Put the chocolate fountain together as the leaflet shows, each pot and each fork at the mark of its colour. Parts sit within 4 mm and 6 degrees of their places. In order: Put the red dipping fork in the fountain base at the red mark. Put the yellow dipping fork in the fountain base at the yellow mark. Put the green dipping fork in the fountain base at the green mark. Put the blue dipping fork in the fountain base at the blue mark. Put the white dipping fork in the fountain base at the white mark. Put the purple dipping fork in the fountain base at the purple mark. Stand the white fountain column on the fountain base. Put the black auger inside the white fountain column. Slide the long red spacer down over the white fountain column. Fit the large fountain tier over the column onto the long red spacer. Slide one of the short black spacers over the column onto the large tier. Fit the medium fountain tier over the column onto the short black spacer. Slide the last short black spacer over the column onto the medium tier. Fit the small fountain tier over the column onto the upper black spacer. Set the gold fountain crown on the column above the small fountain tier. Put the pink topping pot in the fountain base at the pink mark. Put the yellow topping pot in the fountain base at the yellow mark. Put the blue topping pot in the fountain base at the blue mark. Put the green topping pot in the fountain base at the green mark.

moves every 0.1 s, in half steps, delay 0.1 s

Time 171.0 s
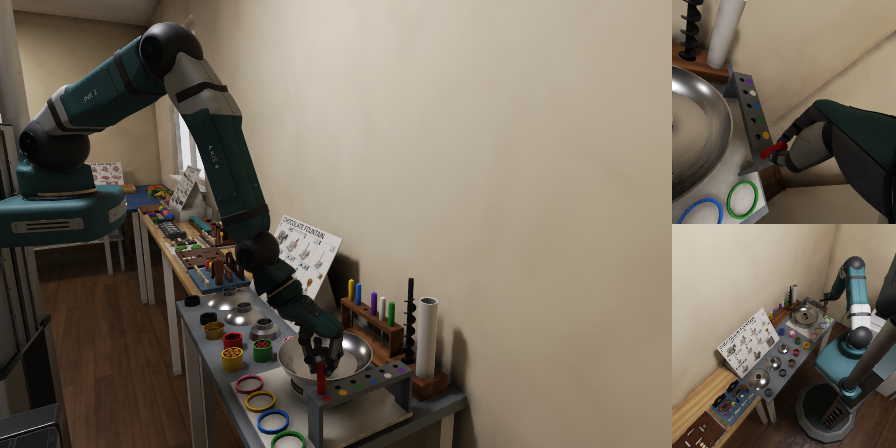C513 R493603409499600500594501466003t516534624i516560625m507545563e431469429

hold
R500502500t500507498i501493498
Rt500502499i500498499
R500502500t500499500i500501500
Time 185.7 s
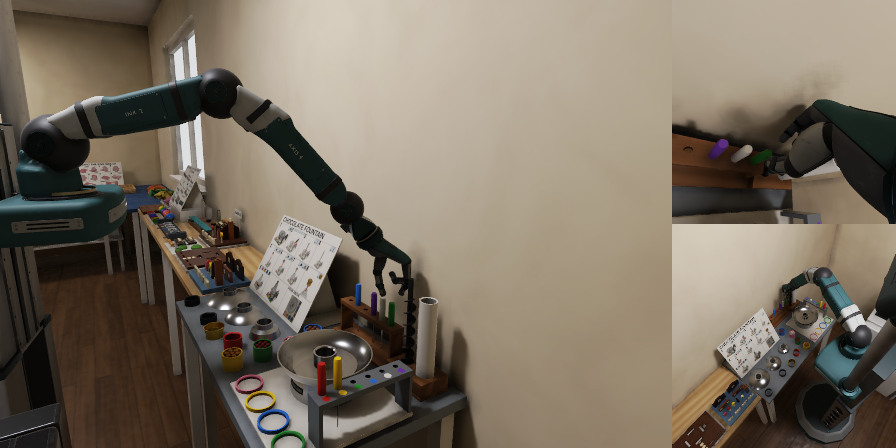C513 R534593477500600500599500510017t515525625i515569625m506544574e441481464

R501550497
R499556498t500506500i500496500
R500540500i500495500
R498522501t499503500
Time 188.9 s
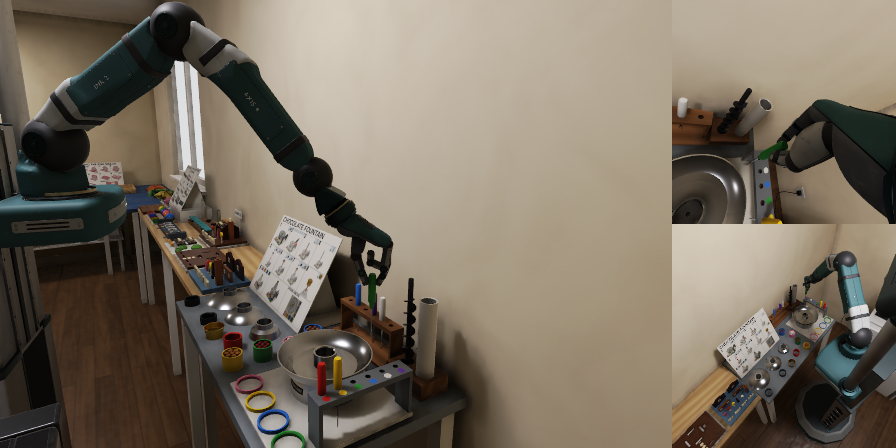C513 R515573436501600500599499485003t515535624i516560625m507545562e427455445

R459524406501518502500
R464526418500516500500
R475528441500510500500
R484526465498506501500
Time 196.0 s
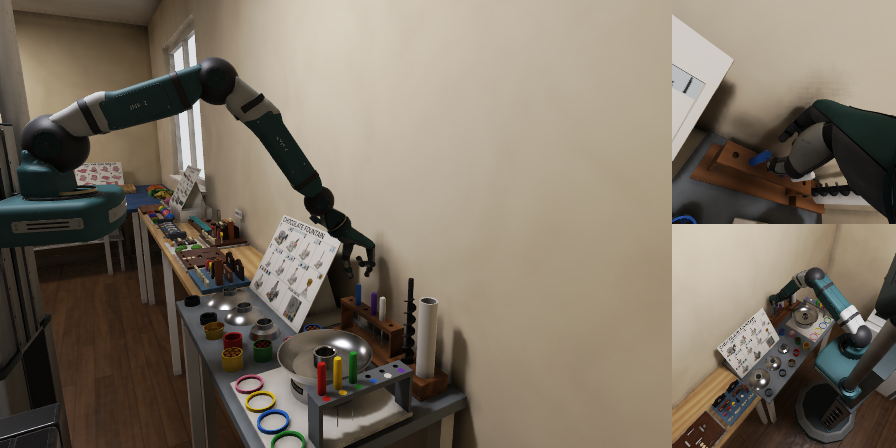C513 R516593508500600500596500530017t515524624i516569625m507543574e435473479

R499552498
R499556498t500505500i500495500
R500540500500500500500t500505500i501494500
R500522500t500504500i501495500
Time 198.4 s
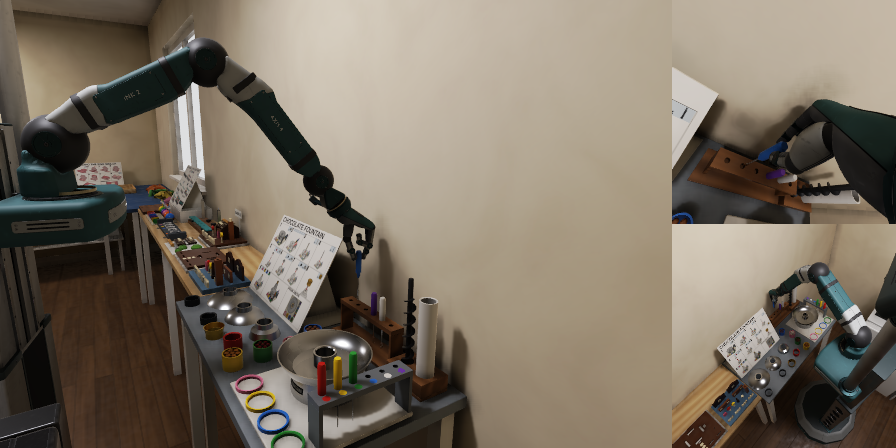C513 R515578508501600500596499529003t515533624i516559625m507544563e430464478

R499448436500510500500
R500486406500516500500
R500508389500520500500
R501514386500520500500
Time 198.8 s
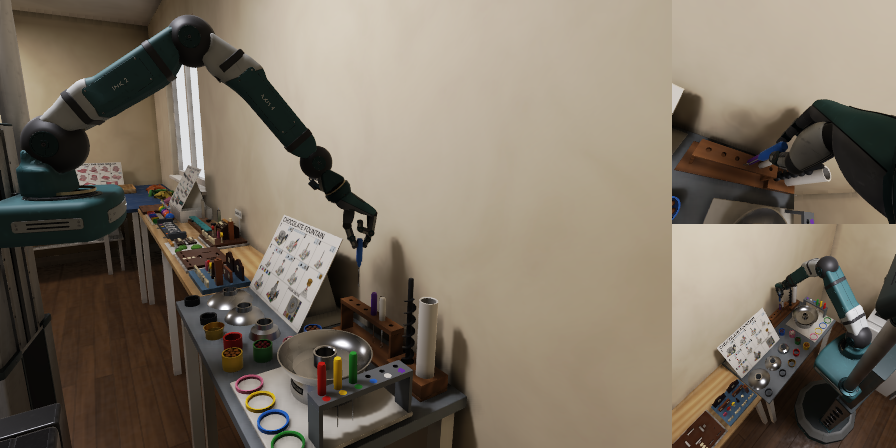C513 R515569490500600500598500519003t515533624i516559625m507545563e426454469

R498514385498520501500
R500512384498520501500
R500512384500520500500
R499514382500520500500
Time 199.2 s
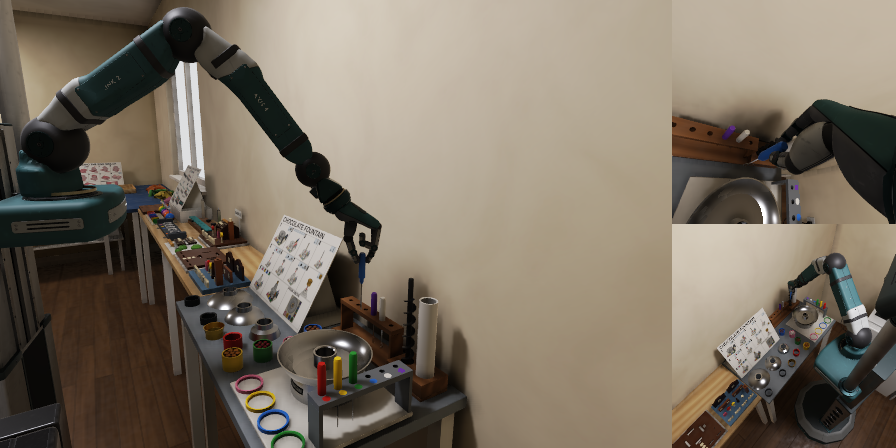C513 R515572467500600500600500505003t515533624i516559625m507545563e427454459

R497512383500520500500
R497512383500520500500
R497512383500520500500
R498514385500520500500
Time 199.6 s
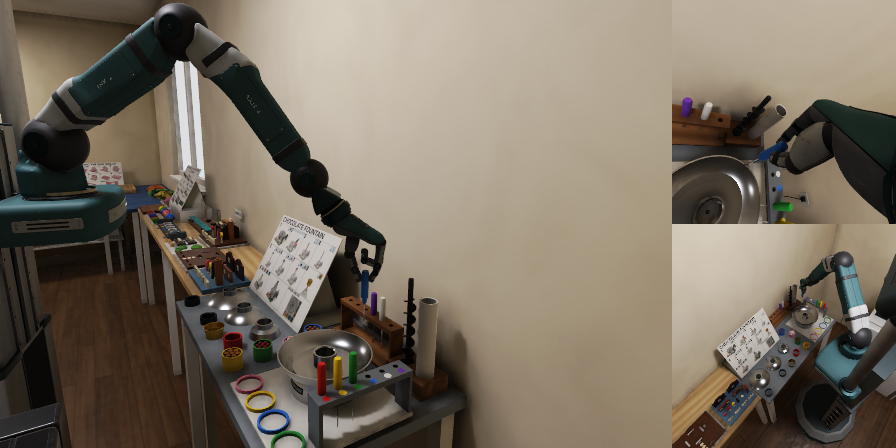C513 R515574447500600500600500491003t515533624i516559625m507545563e428455451

R499516391500518500500
R498518402500516500500
R498524428500512500500
R498526456500508500500
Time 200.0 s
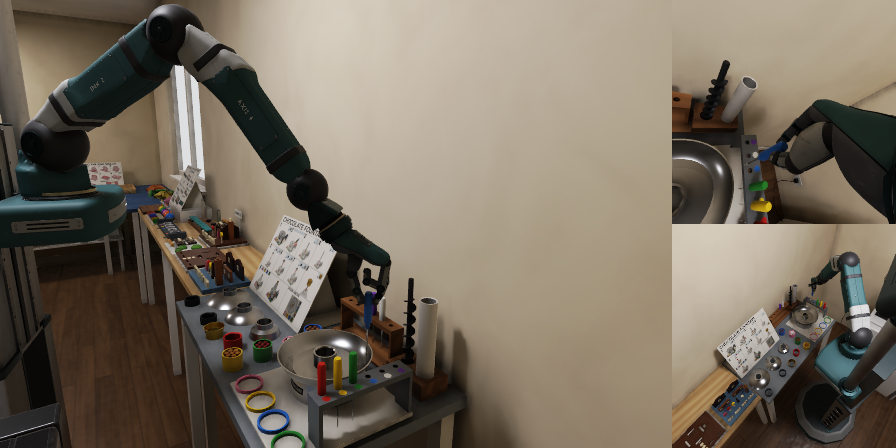C513 R515578426500600500598500479003t515533624i516559625m507545563e429458442

R499516481
R499506492
hold
hold
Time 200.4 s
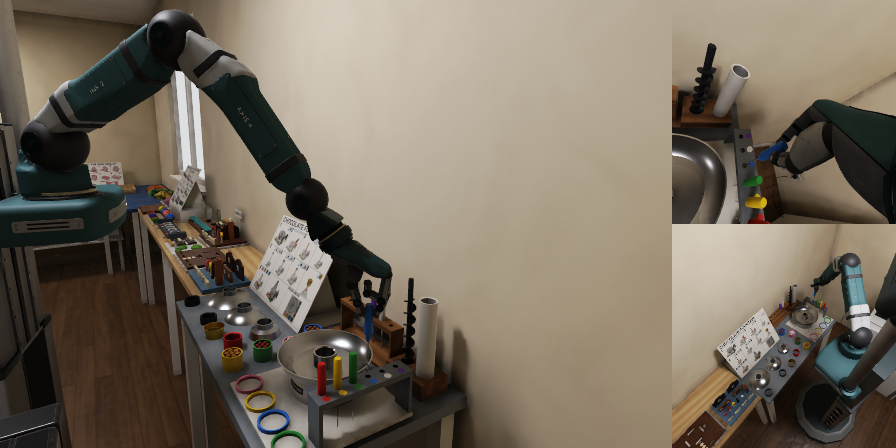C513 R515581422500600500597500476003t515533624i516559625m507545563e430461439

hold
R502500499
R502502499
R502504499
R502504499
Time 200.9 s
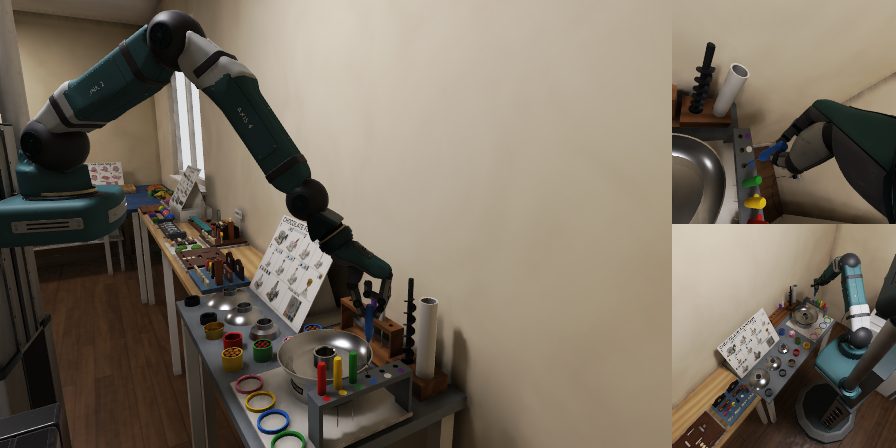C513 R515581422500600500597500476003t515533624i516559625m507545563e430462439

R500506500
R500510500
R500510500
R500508500
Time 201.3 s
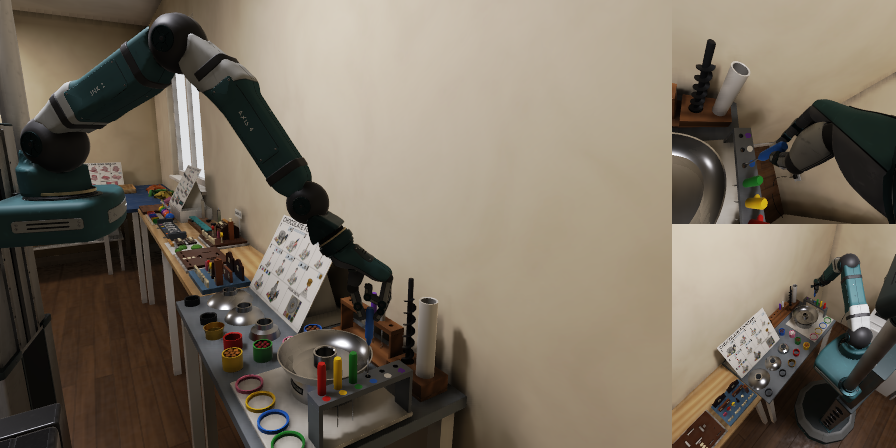C513 R515583422500600500597500476003t515533624i516559625m507545563e431463439

R500504500
R500502500
hold
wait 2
R498514501
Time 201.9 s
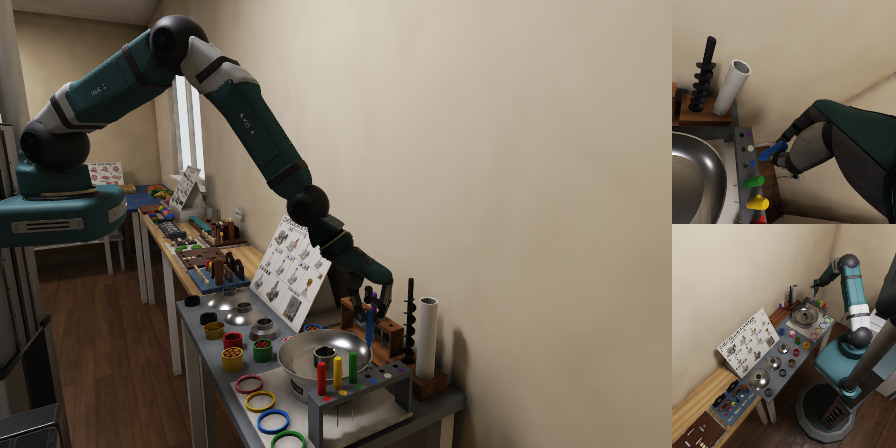C513 R515584422500600500597500476003t515533624i516559625m507545563e431463438

R498530501
R500546500499500498500
R500558500
R498562501
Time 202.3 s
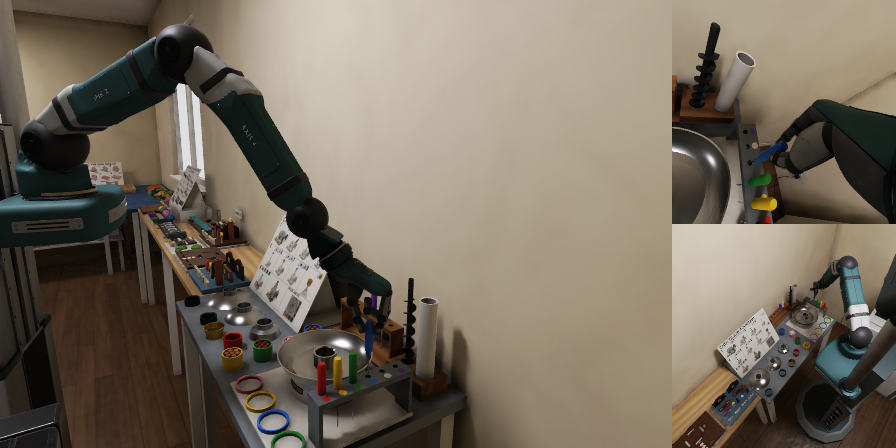C513 R515590422501600500597499476003t515533624i516559625m507545563e433467438

R498560501499498498500
R500546500
R500532500499500498500
R498516501
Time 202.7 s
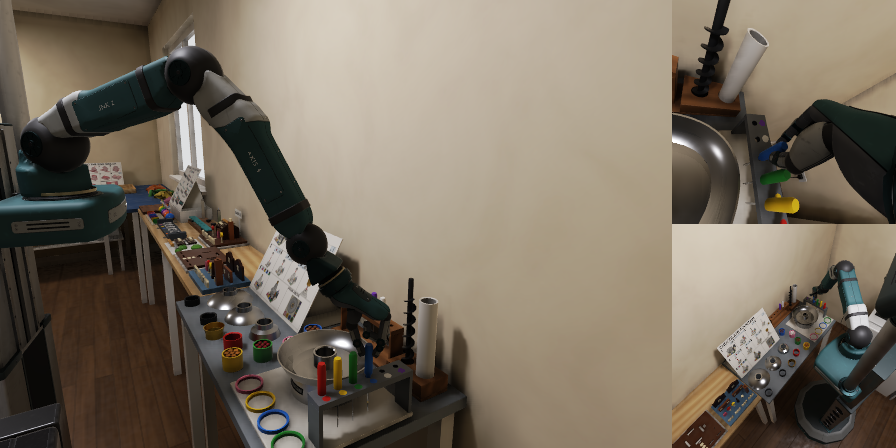C513 R515602422501600499597499477003t515533624i516559625m507545563e437477437

hold
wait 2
R500502500t501505499i500496499
Rt500501500i500499500
Rt500498500i500502500
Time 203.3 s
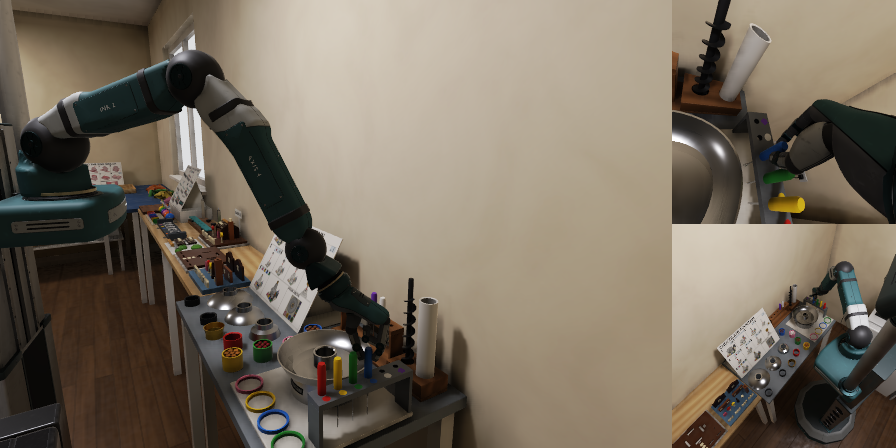C513 R515603422502600499597498477004t515533624i516559625m507545563e438478437

Rt500496500i500504500
Rt500492500i500509500m500500502
R502498499t500492500i499509500m500497504
R502480499t500495500i499506500m500499507
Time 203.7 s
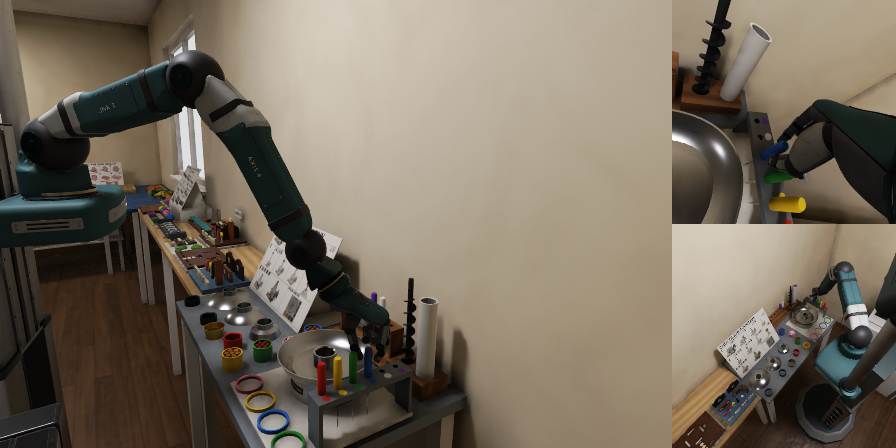C513 R515603422501600499597498477014t515526624i516567625m507544565e438478437

R500460500
R498434501m499501506
R500420504m499500502
R509430533501494502500m500500502
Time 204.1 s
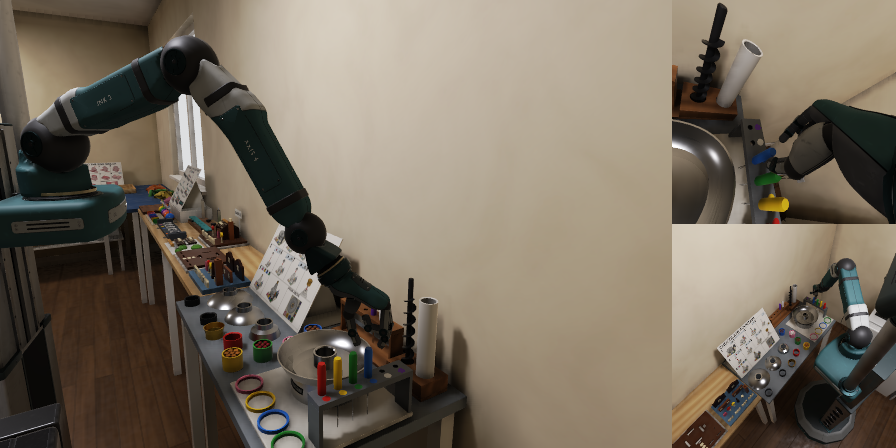C513 R515591422502600499597498477017t515524624i515569625m506543572e434468438

R515458567501486502500m500500502
R521484593501482502500
R525500602500482500500m500500502
R525508604500482500500
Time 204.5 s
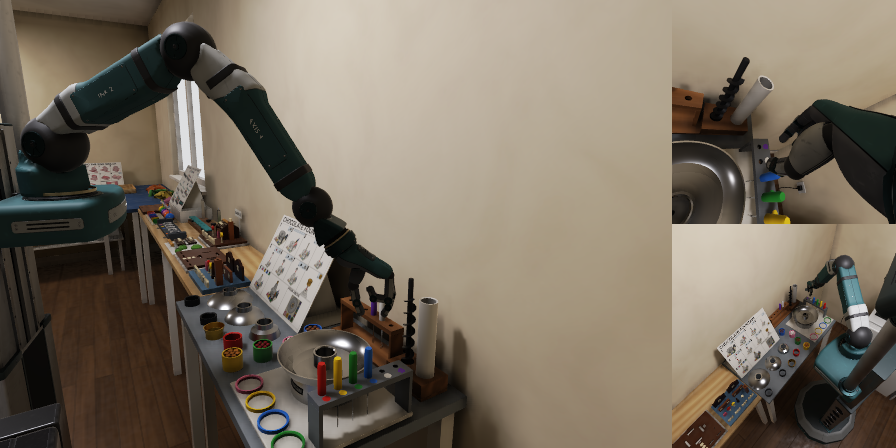C513 R519586439501600499599499488017t515524624i515569625m506543573e434465446

R524508606501482502500
R524506606501482502500m500501501
R524508606500482500500
R524508606500482500500
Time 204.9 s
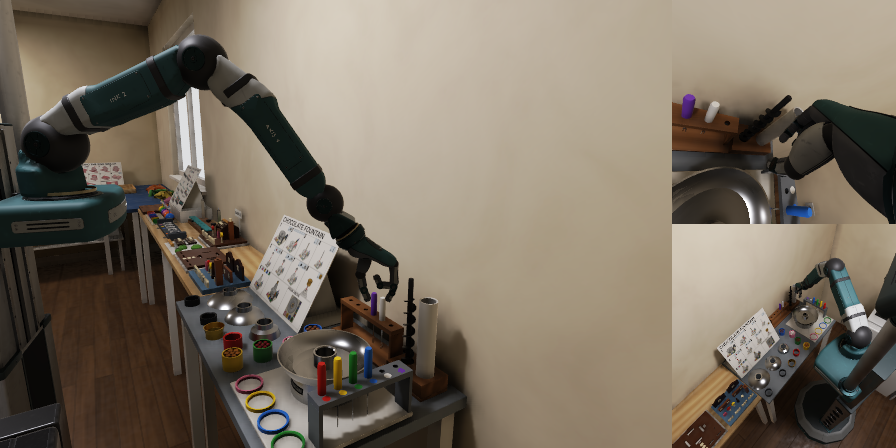C513 R524587460500600500600500501017t515524624i515569625m507543574e436469456

R524508606500482500500
R521510599500484500500
R520516589502486499500
R514520563502492499500
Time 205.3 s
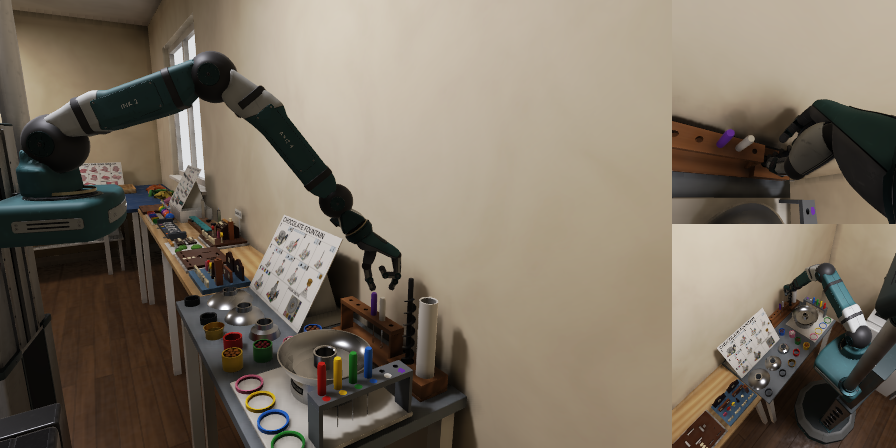C513 R528590480500600500599500513018t515524624i515569625m507544575e438475465

R507524536500496500500
R502516516500498500500
hold
hold
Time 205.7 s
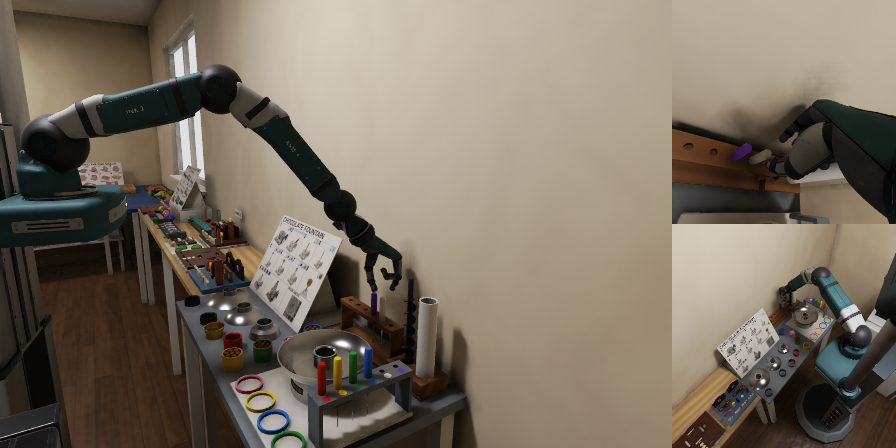C513 R529593485500600500599500515018t515524624i515569625m507544575e439479468

hold
hold
R500526500t500504500i500495500
R499550498
R499556498t500504500i500495500
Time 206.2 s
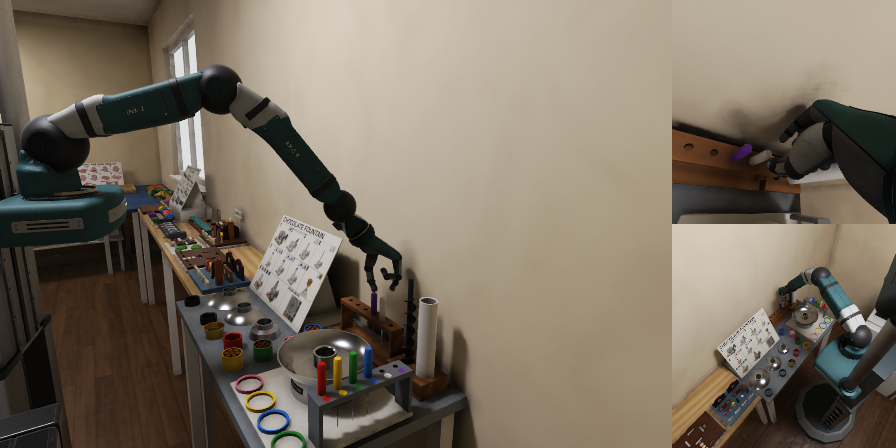C513 R529597485500600500599500515015t515526624i515567625m507544575e440482468

R502542499t500503500i500495500
R500522500t500503500i500495500
Rt500503500i501495500
Rt500503500i501495500
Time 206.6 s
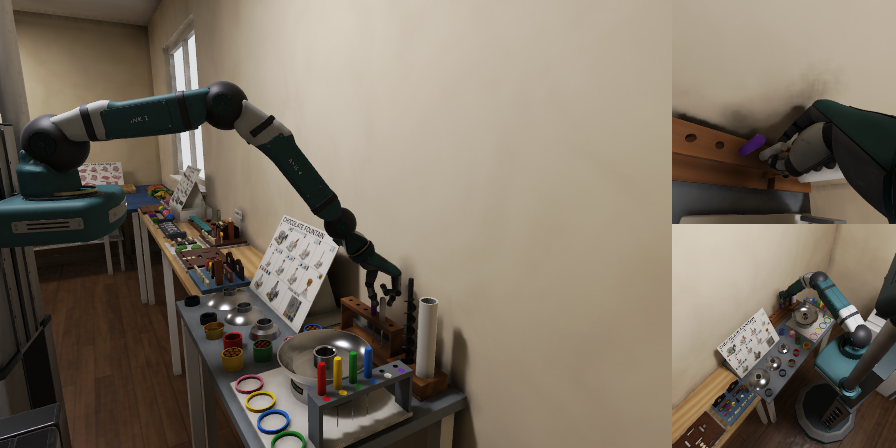C513 R529604485500600500599500515009t515529624i515562625m507544575e442487468

Rt500503500i501495500
Rt500501500i500498500
Rt500503499i500496498m500500499
Rt501507498i501493497m500500497
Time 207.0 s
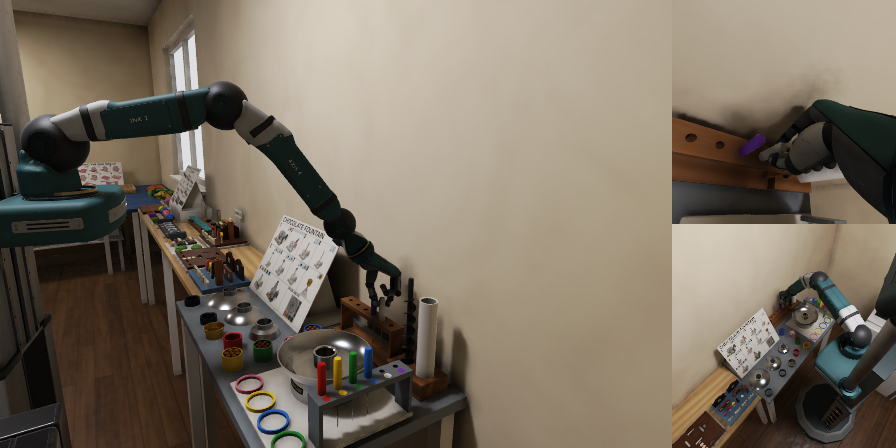C513 R529604485500600500599500515005t515531624i516559626m506544575e442487468

Rt501510497i502490496
Rm500500497
Rm500500497
Rm500500497
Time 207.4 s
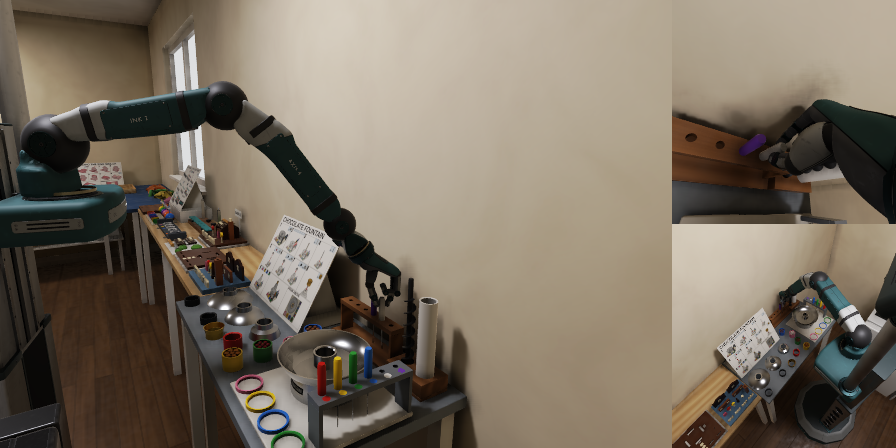C513 R529604485500600500599500515004t515532624i516557625m507544571e442487468

Ri501491497m500500497
R500496500
R500480500m500500497
R500458500
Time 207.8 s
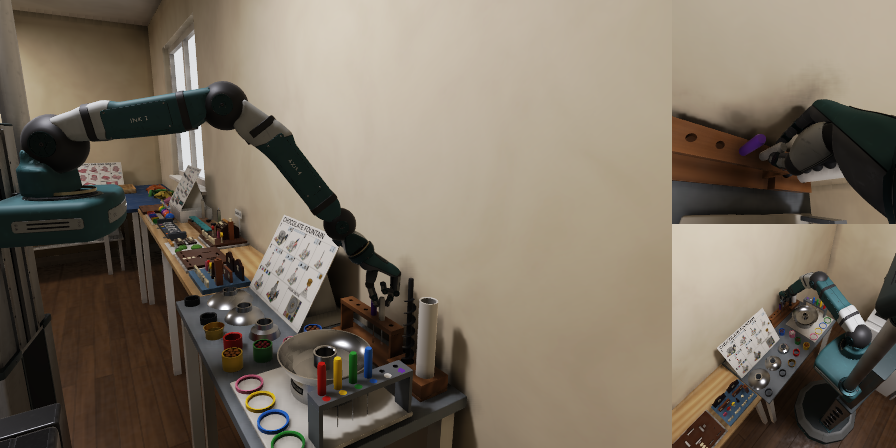C513 R529603485500600500599500515004t515532624i516557625m507544568e442487468

R500432500
R500412500m500500497
R500400500500500500500
R500396500
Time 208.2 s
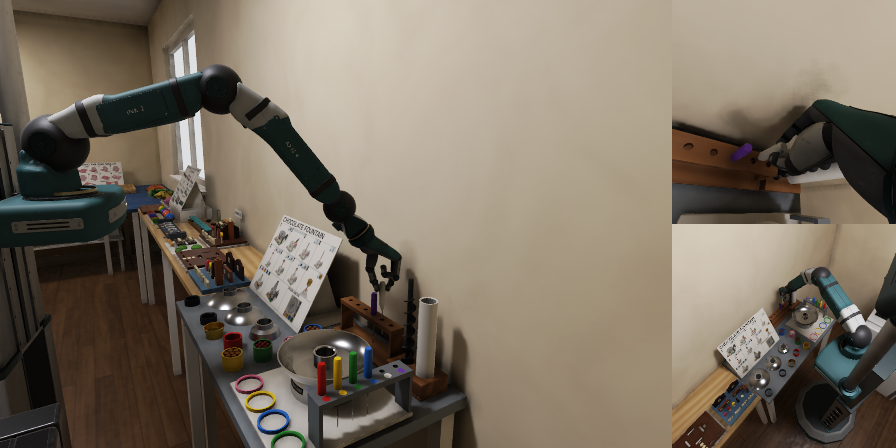C513 R529588485500600500599500515004t515532624i516557625m507544565e437473467

R499394496m500501498
R499400486500502500500
R494438451500508500500
R490484414501514502500
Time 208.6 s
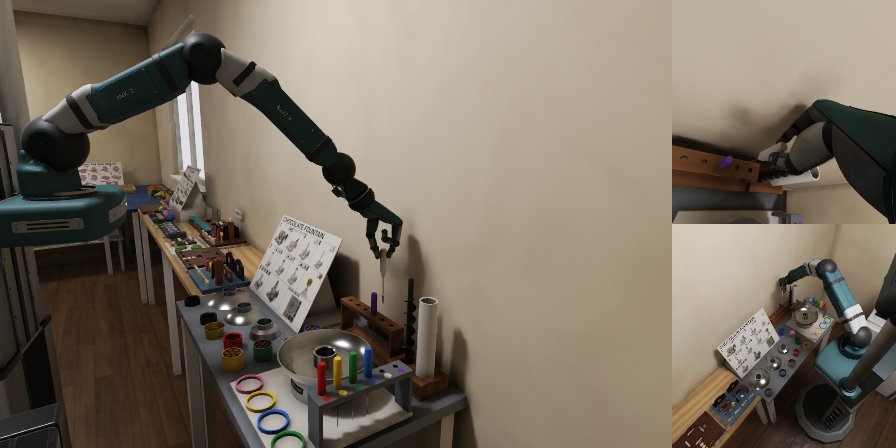C513 R529567483501600500599499514004t515532624i516557625m507545563e431460465

R488512393501518502500
R487522389500518500500
R485522390500518500500
R486522387500518500500
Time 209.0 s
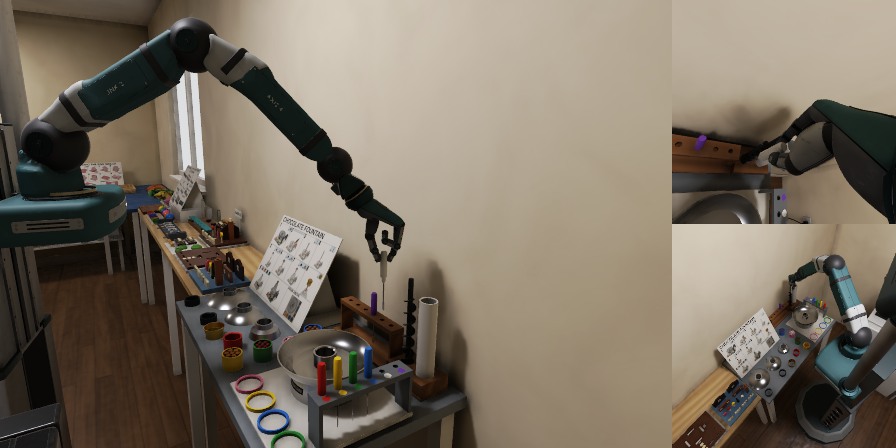C513 R526570462501600500600499501004t515532624i516557625m507545563e431459455

R486524385500520500500
R486524387500520500500
R487526394500518500500
R486528404498516501500
